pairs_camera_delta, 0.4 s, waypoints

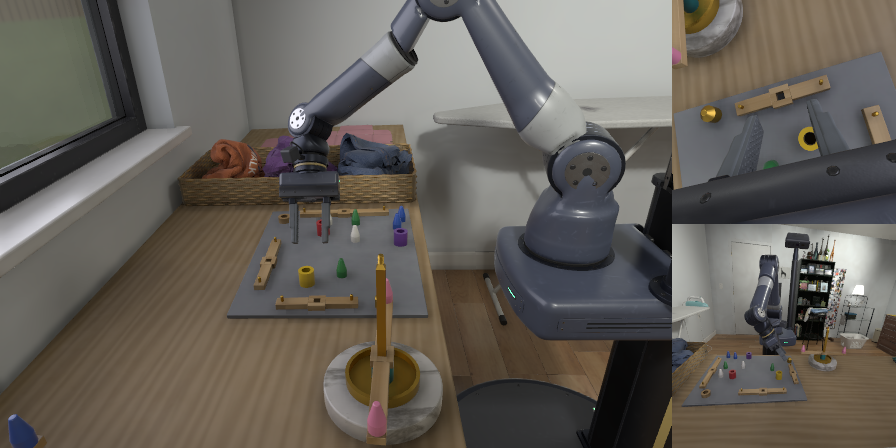R -49 24 860, 1 98 -17, -100 2 8, 46. Camera 524, -5 -90 -44

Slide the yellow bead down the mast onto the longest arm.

position x=-13 y=+39 z=+49 rotation rx=+1.4 ry=-0.9 rz=-0.2
